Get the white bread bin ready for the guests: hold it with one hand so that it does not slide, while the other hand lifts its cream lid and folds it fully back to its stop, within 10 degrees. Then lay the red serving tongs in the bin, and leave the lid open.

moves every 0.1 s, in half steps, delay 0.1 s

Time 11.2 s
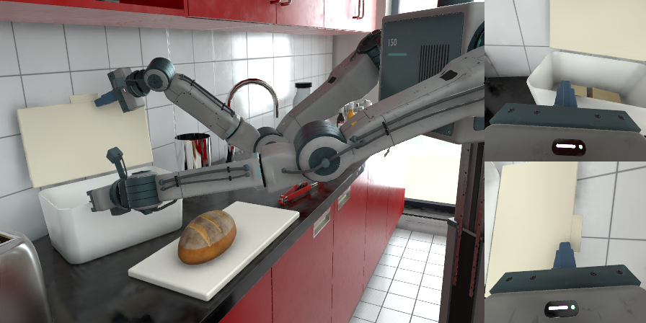C515 R393536534412535531468406512000e513571533 L404586479427527563565501576000e533552437

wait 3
R499498497
hold
hold
R519498490503498499500 L509498496
R539498483504496497500 L514490492
R555498475508486493500 L526472482501502498500
R559496471515474490500 L536458468503504499540
R562500475519466486500 L545466436503506499540
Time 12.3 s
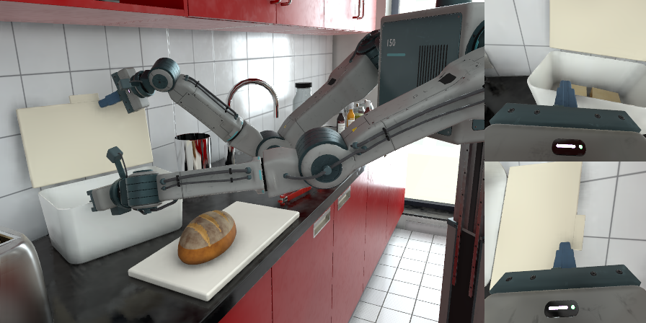C515 R398537532411535530466406509000e516574532 L405585478427527563566500576000e535557438

R563506482521462482500 L544490408500506500540
R561514488521462482500 L548516389500502500540
R560522490521462482500 L549526387499496502540
R562526495521462482500 L548526405499494502540
R566528500523462483500 L540516428497494501540
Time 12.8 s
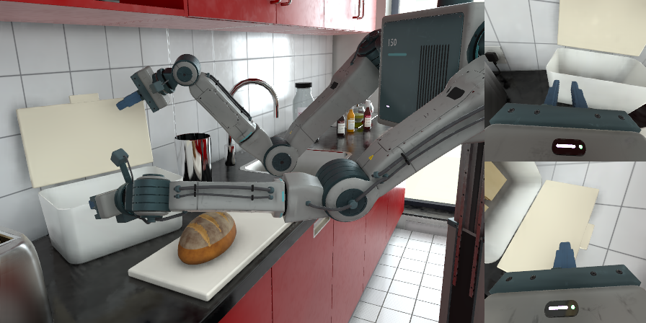C515 R411539528410543511456412484000e521580539 L414584459429527565567499574034e544571430

R570532507523462483500 L527508460499498502540
R570536509523462483500 L514502483500500500537
R569538511524462481500 L505498496500500500500
R568540513524462481540
R570542514523464483540
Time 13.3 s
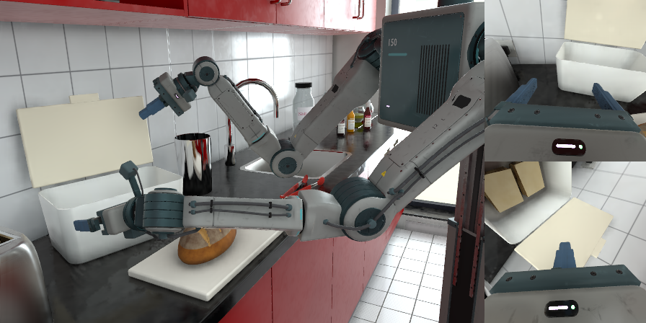C515 R424545529415552496454422458000e527585552 L419587449427527563565500576110e549578427

R574542516523464483540
R577544518523462483540 L505496498
R576542519521462482540
R577544522522462480537
R576546524522464480500
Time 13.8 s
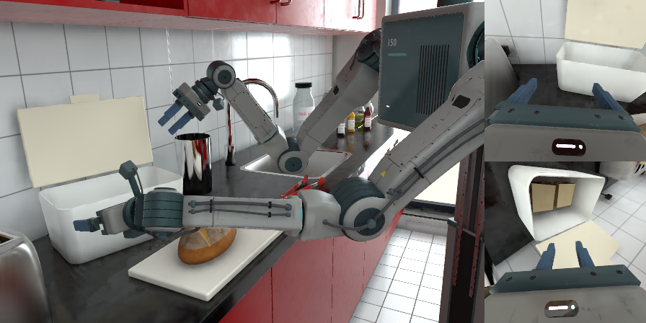C515 R441556533427566483461439431048e535587570 L419586449427528563565500576110e549578427

R578546525524464481500
R579546526524464481500
R581544527524462481500
R581542527522462480500
R580542528522464480500
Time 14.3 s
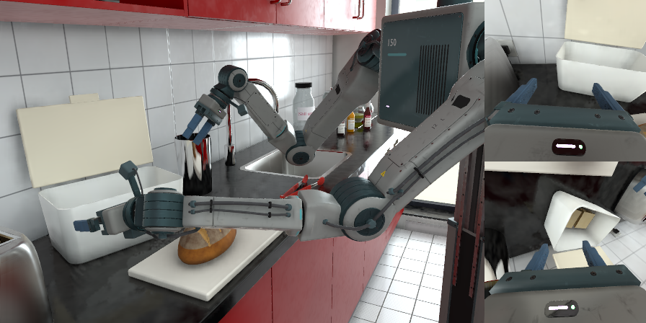C515 R458567538442579478476458413066e544585588 L419587449427528563565500576110e549578427

R580542528521464482500
R580542528521464482500
R580542528522462480500
R582540529522462480500
R582540529522462480500
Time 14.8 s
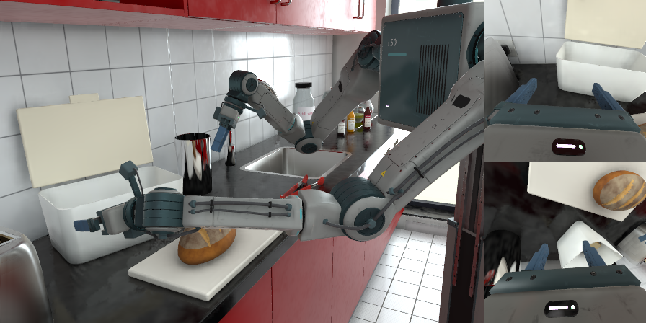C515 R474576544458588478495473404066e554579604 L419587450427528563565500576110e549578427

R581538531521464482500
R582538534521464482500
R582536534521464482500
R582536534521462479500
R582536534521462479500
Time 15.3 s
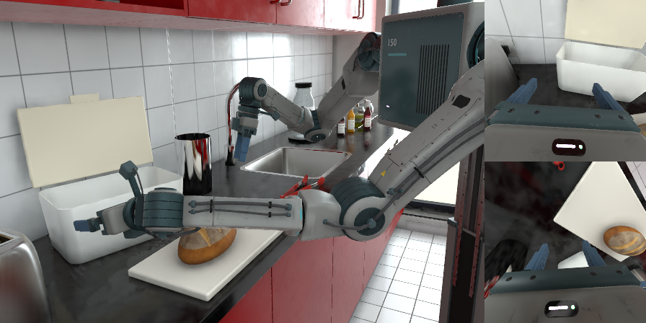C515 R493586552479597485523490403066e563572617 L419587450427528563565500576110e549578427

R583536537521462479500
R583534539520462481500
R583534539520464481500
R583532539520464481500
R582532541521462479500
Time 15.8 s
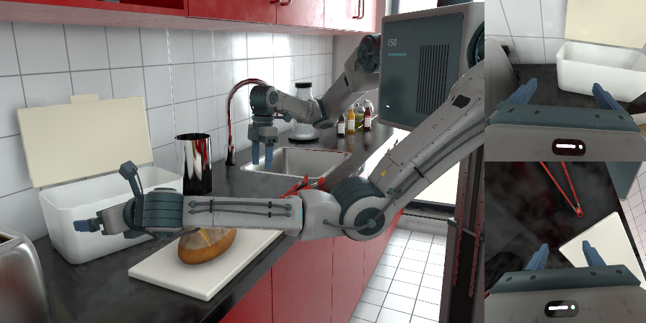C515 R509594559494600495547498412066e572562627 L419587449427528563565500576110e549578427

R582530541521462479500
R581530543521462479500
R581528543518462480500
R579526544518464480500
R568520538514470483500
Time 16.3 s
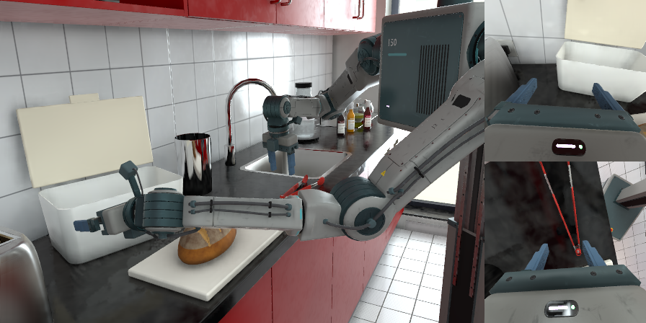C515 R528602569510599513572502431066e580555633 L419587449427528563565500576110e549578426

R552514529512476486500
R531506517
hold
R506498501
hold
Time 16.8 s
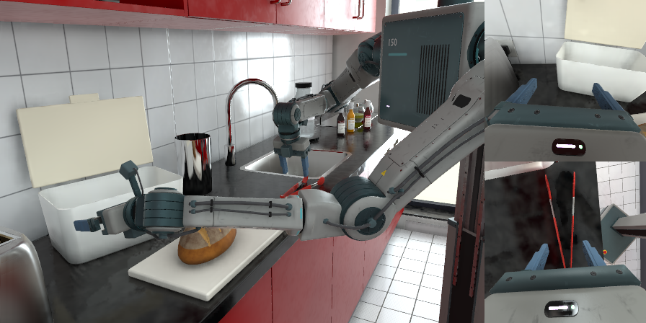C515 R538606575516596522583500444066e583549636 L419587450427528563565500576110e549577426

hold
hold
hold
R504496500 L501498498
hold
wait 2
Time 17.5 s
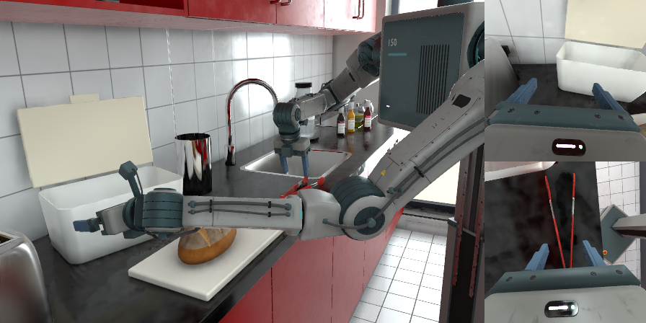C515 R538606576516596522583500444066e583548636 L419587449427528563565500576110e549577426

L504496497
hold
R504502500
R508524507
R511550513
R511568513502500501500
R510572510
R507562504
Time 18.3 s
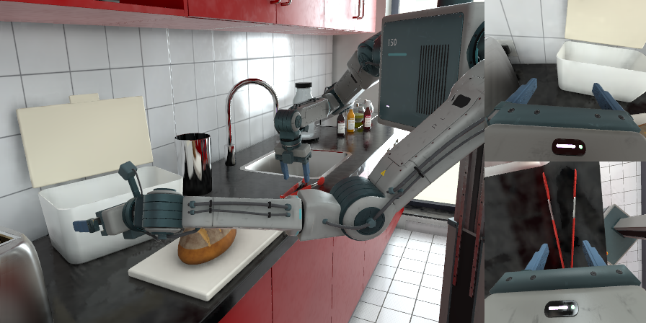C515 R539613577516596522583500444066e588553634 L419587449427528563565500576110e549577426

R504546500
R503526499
hold
R503502499
R503498499500498500460
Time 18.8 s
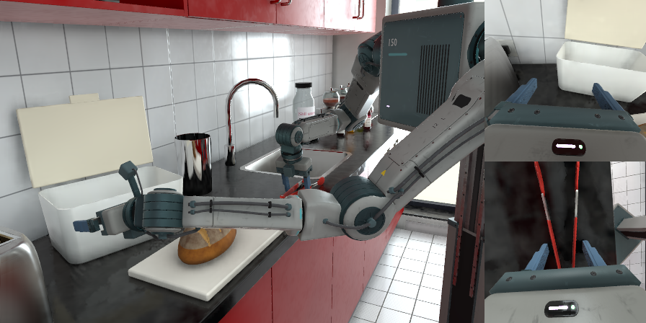C515 R540623578516596523583500444066e597566627 L419587449427528563565500576110e549577426

R503496499500498500460
R503496499500500500460
hold
hold
R501498498500500500460
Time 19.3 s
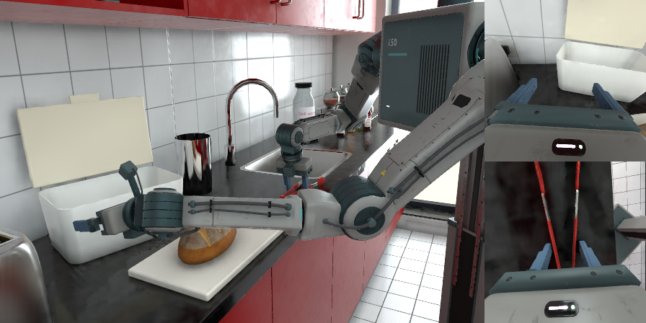C515 R540623578516596523583500444044e597566627 L419587449427528563565500576110e549577426

R501498498500500500490
R501498498500500500490
R503498499500500500490
hold
R503496499500500500491
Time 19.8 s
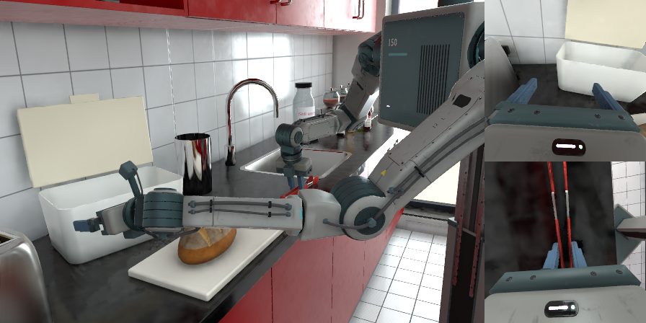C515 R540623578516596523583500444019e597566627 L419587449427528563565500576110e549577426

R503496499500500500491
R503496499500500500491
R503498499500500500494
R503498499502500501494
R503498499502500501494
